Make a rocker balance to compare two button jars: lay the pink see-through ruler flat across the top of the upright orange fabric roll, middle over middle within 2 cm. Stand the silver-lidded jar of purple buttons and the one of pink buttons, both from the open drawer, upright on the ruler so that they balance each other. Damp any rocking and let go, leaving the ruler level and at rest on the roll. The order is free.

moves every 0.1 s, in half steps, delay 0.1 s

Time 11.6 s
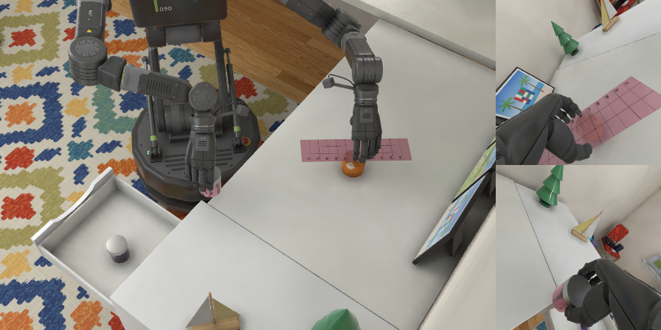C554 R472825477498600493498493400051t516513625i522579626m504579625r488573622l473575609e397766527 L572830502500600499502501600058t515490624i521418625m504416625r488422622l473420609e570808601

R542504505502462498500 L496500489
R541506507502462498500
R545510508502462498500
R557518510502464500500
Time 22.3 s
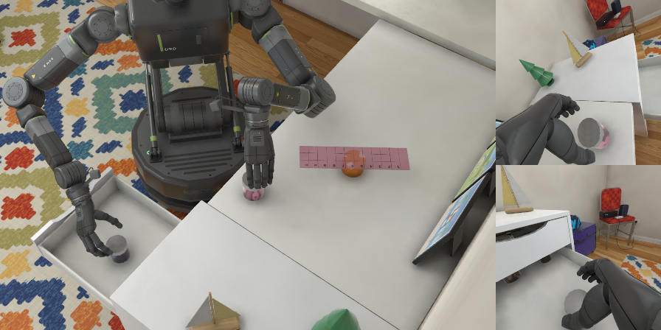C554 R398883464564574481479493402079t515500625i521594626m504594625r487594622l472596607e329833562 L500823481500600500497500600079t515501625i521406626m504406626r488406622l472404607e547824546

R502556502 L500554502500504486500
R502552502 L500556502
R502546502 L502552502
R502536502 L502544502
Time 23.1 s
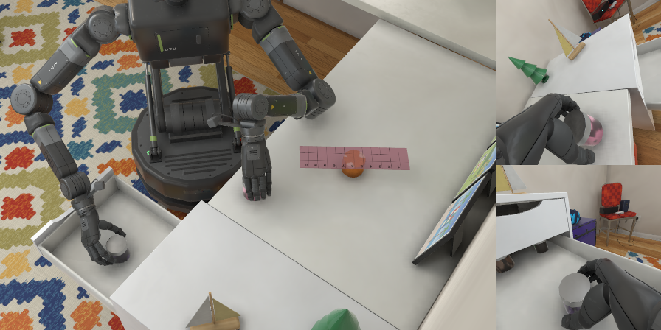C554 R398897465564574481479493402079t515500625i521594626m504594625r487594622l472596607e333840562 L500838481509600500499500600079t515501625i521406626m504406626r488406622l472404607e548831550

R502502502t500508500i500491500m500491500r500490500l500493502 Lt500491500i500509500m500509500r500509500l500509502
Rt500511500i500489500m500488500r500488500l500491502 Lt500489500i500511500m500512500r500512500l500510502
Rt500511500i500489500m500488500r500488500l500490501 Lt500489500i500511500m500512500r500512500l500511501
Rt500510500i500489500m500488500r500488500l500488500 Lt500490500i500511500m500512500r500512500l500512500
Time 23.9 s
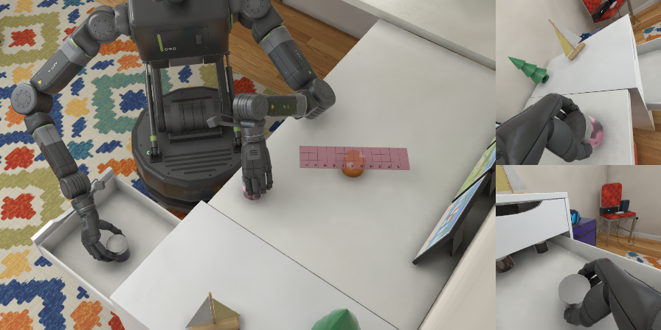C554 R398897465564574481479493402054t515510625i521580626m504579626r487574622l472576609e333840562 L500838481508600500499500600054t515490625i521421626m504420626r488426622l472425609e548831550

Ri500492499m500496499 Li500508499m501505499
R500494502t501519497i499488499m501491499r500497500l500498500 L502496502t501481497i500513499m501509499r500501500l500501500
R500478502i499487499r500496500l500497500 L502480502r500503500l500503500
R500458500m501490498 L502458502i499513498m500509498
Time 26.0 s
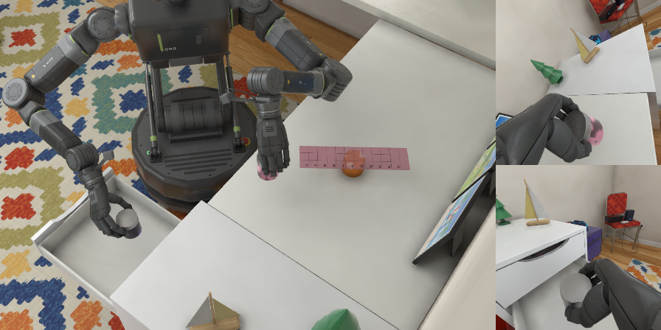C554 R413863468565574483482493402052t515513624i521580625m504579626r487574622l472575609e331832558 L512816483509600501495500600051t515487625i521421625m504421625r488427622l472426609e558810550

R594428522500492500500 L580498516500494500500
R591428524500492500500 L578500518500494500500
R595428525500492500500 L580500518500494500500
R595430525500492500500 L580500518500494500500
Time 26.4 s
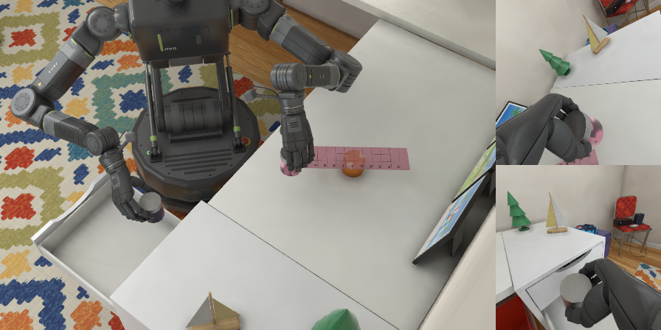C554 R432849473566574486487493401052t515513624i521580625m504579626r487574621l472575609e339834548 L528816486509600501491500600051t515487625i521421625m504421625r488427622l472426609e567811559

R596436523500490500500 L578500516500494500500
R597438523500490500500 L578500516500494500500
R599444523500488500500 L576502515500494500500
R601446526500488500500 L578502516500494500500e527488543
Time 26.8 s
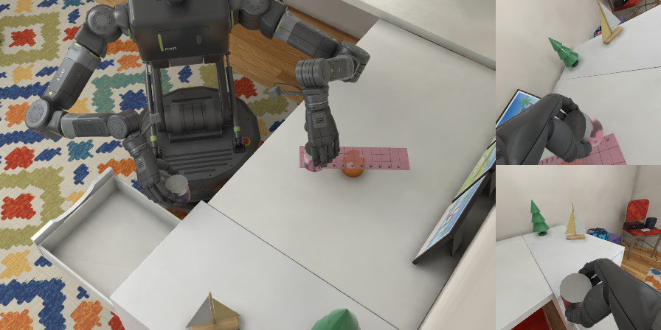C554 R451836477566574491494493400052t515513624i521580625m504579626r487574621l472575609e353833536 L544816489508600501487500599051t515487625i521421625m504421625r488427622l472426609e573811569

R603450526500486500500 L578502516498494500500
R605454526500484498500 L576502517498494498500
R605458525498484498500 L576504517500494498500
R609464525498482500500 L576504515500494500500
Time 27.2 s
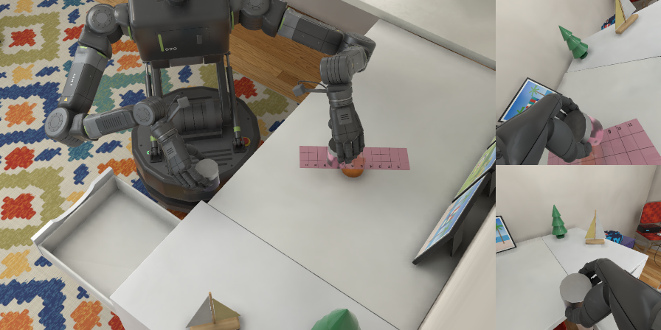C554 R472825483567574497503494400052t515513624i521580625m504579626r487574621l472575609e370829525 L560817492508600501483500599051t515487625i521421625m504421625r488427622l472426609e579809578

R609470527500480500500 L576504515500494500500
R609476527500480500500e584454474 L576504517500494500500
R611478528500478498500e583450478 L576504517500494500500
R611482526498478498500e586456487 L572506517500494498500
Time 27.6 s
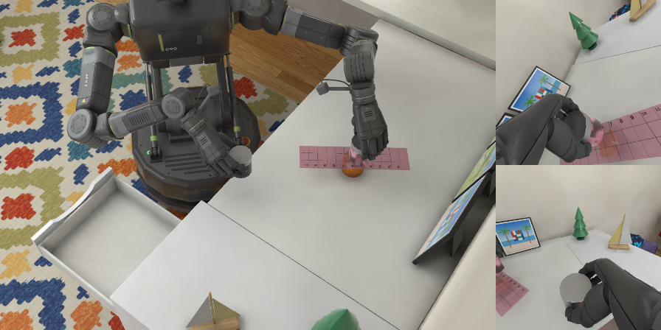C554 R495819488566574506517494402052t515513624i521580625m504579626r487574621l472575609e388823519 L576818495508600502479500598051t515487625i521421625m504421625r488427622l472426609e581808585

R611484526500478498500e594466496 L567504514498496498500
R611486528500478500500e595462502 L561504513498496500500
R613490528500478500500e589442501 L553504513500496500500
R613496528498480498500e582424504 L541504511500496500500
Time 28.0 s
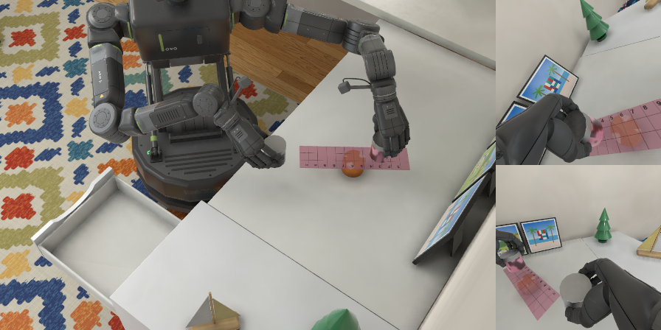C554 R521816494564575518533494406052t515513624i521580625m504579626r487574621l472575609e410812518 L591819498508600502475500597051t515487625i521421625m504421625r488427622l472426609e583806591

R609506525498484498500r501499500e583420511 L519502505
R601512524498490498500e584428521
R582518520500494498500e573450525
R556518514e555466522 L498498502
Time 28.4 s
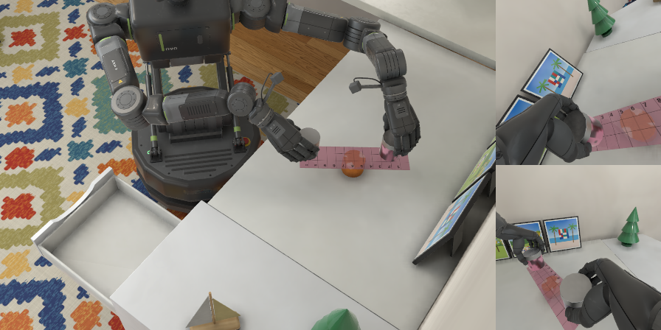C554 R540817499562575524543493410052t515513624i521580625m504579626r488574621l472575609e422801520 L596819499508600502474500597051t515487625i521421625m504421625r488427622l472426609e583806592

R527512507e532478514
R510506502e517484507
hold
hold
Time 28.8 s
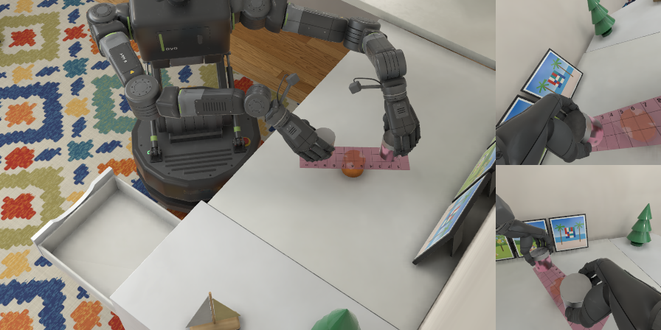C554 R549819501562574525544493410052t515513624i521580625m504579626r488574621l472575609e429796523 L596819499508600502474500597051t515487625i521421625m504421625r488427622l472426609e583806592

hold
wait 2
R493500503 L495498503
R491500503
hold
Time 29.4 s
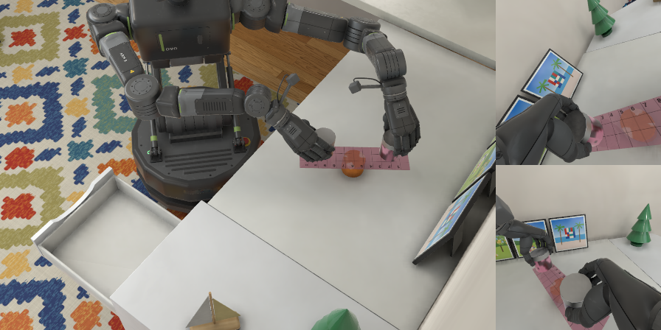C554 R548819501563574525544493410052t515513624i521580625m504579626r488574621l472575609e428796523 L595819499508600502474500597051t515487625i521421625m504421625r488427622l472426609e583806592

hold
hold
R500508502497500506500 L498508502
R500516502496500510500e515484509 L498516502500500498500
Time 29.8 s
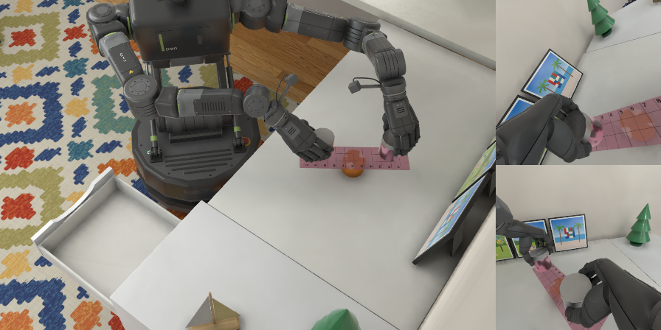C554 R548820501562574525544493410052t515513624i521580625m504579626r488574621l472575609e428796522 L595819499508600502474500597051t515487625i521421625m504421625r488427622l472426609e583806592

R499518504497500508500e513480506 L498518502
R498516502497500506500e509484506 L498516502
R496514501e508494503 L496514501
R496512501 L496510501
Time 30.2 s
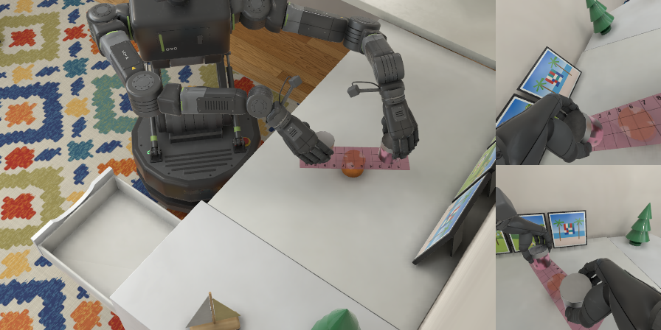C554 R548824501558578523544494410052t515513624i521580625m504579626r488574621l472575609e430793523 L595823499509600502474500597051t515487625i521421625m504421625r488427622l472426609e584807593

hold
L498502502
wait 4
R497502504 L498500502
hold
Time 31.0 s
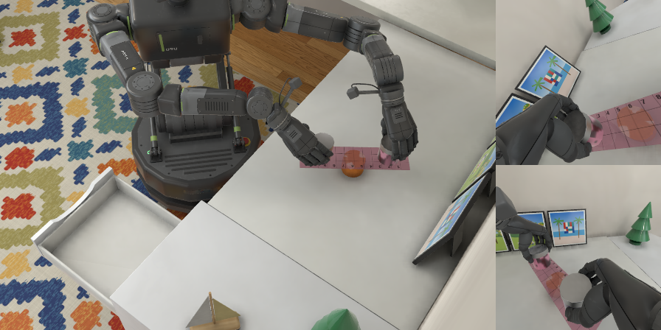C554 R548825501558578523544494410052t515513624i521580625m504579626r488574621l472575609e430793523 L595824498509600502474500597051t515487625i521421625m504421625r488427622l472426609e584807593

R498502502
L498500502
hold
R497500504
hold
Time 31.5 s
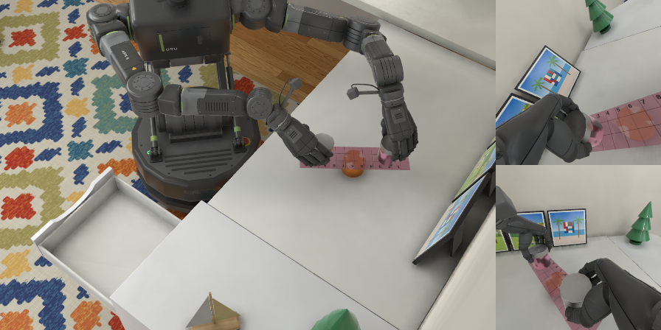C554 R548825501558578523544494410052t515513624i521580625m504579626r488574621l472575609e430794523 L595825498509600502474500597051t515487625i521421625m504421625r488427622l472426609e584807593

Lt502480497m501507499
L497500504
R498502502 L497502504
hold
R497504504 L498504502
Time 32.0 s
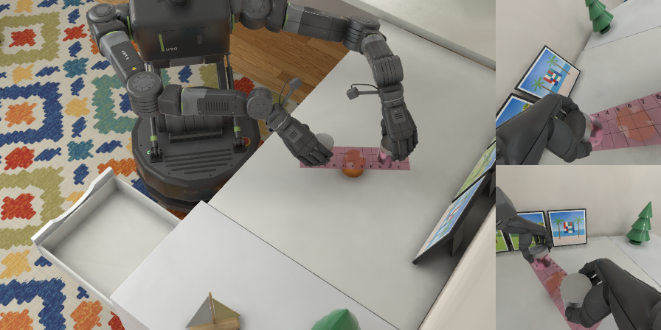C554 R548825501558578523544494410052t515513624i521580625m504579626r488574621l472575609e430794523 L595825499509600502474500597051t515487624i521421625m504421626r488427622l472426609e584807593

R497504504
R498500502 L498498502
L498498502
R498498502
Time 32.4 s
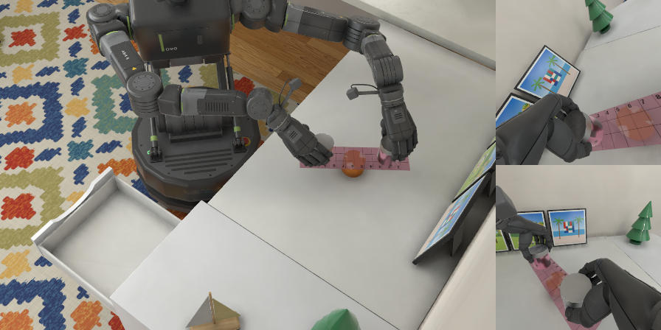C554 R548825501558578523544494410052t515513624i521580625m504579626r488574621l472575609e430794523 L595825499509600502474500597051t515487625i521421625m504421626r488427622l472426609e584807593

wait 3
Rt501516498i499491499m501493498r499500500 Lt501484498i499509499m500506499
Rt500506500i500496500m500497500r499500500 Lt500494500i500504500m500502500
Rt500499500i500501500m500501500r500501500 Lt500501500i500499500m500499500
Rt500499500l500502500 Lt500501500i500499500m500499500r500498500l500498500
Rt500499500i500502500m500502500r501502500l500503500 Lt500501500i500498500m500498500r500497500l500497500
Rt500498500i500502500m500502500r500503500l500504500 Lt500502500i500498500m500498500r500496500l500496500
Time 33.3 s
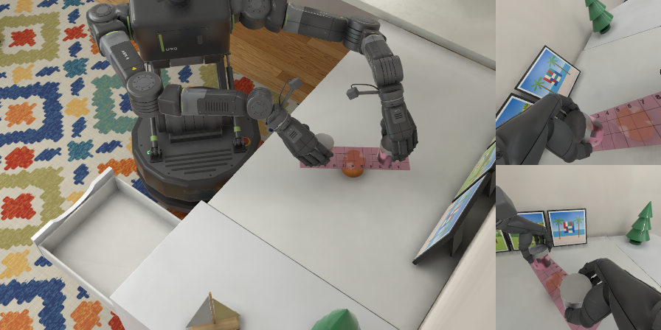C554 R548825501558578523544494410055t515511624i521582626m504581626r487575621l472575609e430794523 L595825499509600502474500597055t515489625i521419625m504419626r488427622l472425609e584807593

Rt500495500i500505500m500505500r500507500l500506500 Lt500505500i500495500m500495500r500494500l500494500
Rt500491500i500510500m500510500r500516500l500515499 Lt500509500i500490500m500490500r500485500l501487500
Rt500490500i500510500m500511500r500516500l500515498 Lt500510500i500489500m500489500r500483500l501485498
Rt500493500 Li500493500l501490498
